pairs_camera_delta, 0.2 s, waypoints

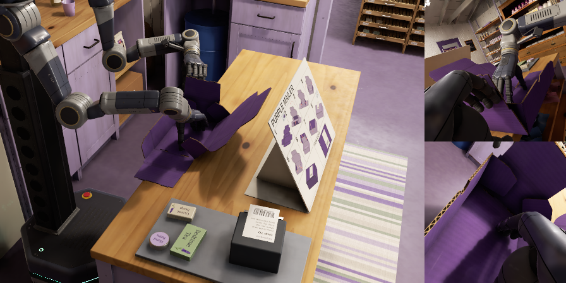R -78 -15 1542, 5 81 59, 37 -56 74, 96, tips 15 -15 122, 21 105 124, 3 105 125, -12 107 121, -28 105 102. L -90 -194 1664, -12 99 -9, -29 5 95, 50, tips 15 -11 124, 20 -76 125, 4 -76 125, -12 -77 122, -27 -78 109. Base. Camera 1810, 4 -81 -59

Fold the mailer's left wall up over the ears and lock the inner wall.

R: position x=-3 y=+8 z=+6 rotation rx=+0.2 ry=-0.8 rz=+0.5 thumb thumb_x=+0 thumb_y=+4 thumb_z=+1 index index_x=+0 index_y=+0 index_z=+0 middle middle_x=+1 middle_y=+0 middle_z=+0 ring ring_x=+0 ring_y=+0 ring_z=+0 little little_x=+0 little_y=+1 little_z=+0 | L: position x=+10 y=-19 z=+42 rotation rx=-0.1 ry=+0.0 rz=+0.1 grip=-10 thumb thumb_x=+1 thumb_y=-10 thumb_z=-1 index index_x=+0 index_y=+5 index_z=-1 middle middle_x=+0 middle_y=+4 middle_z=-1 ring ring_x=+0 ring_y=+1 ring_z=+0 little little_x=+0 little_y=-1 little_z=+0
